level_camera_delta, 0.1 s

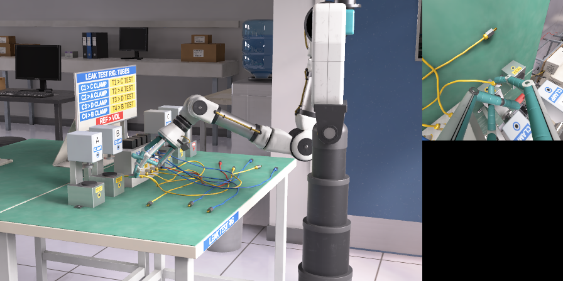R -236 485 1996, -65 74 -18, -72 -67 -18, 37, tips 0 53 154, 11 4 199, -10 2 199. Base. Camera 562, 0 18 98, 100 0 0

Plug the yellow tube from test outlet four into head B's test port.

R502510507501526500485t500500500i493498498m507499498
